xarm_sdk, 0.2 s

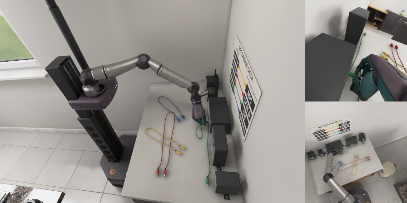R 757 -59 35, 32 -3 -95, -8 -100 0, 1, tips 18 34 107, 19 56 109, 6 44 67, -10 41 59, -21 39 54. Base. Camera 692 -762 911, -24 70 -68, 97 16 -18
arm.set_servo_cartesian([757.2, -59.3, 34.9, 180.0, -18.7, -4.8])
arm.set_gripper_position(6)
arm.move_thumb(18.1, 34.3, 107.0)
arm.move_index(18.9, 56.0, 108.9)
arm.move_middle(6.2, 43.8, 67.2)
arm.move_ring(-9.6, 40.5, 59.2)
arm.move_little(-21.1, 39.5, 53.7)
base.move(0.0, 0.0, 0.0)

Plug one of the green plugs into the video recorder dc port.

arm.set_servo_cartesian([758.0, -58.7, 34.8, 180.0, -18.7, -4.8])
arm.set_gripper_position(0)
arm.move_thumb(20.1, 56.3, 92.0)
arm.move_index(22.9, 35.0, 92.9)
arm.move_middle(6.3, 43.8, 63.8)
arm.move_ring(-9.6, 41.7, 56.8)
arm.move_little(-21.2, 40.6, 51.4)
base.move(0.1, 0.0, 0.0)
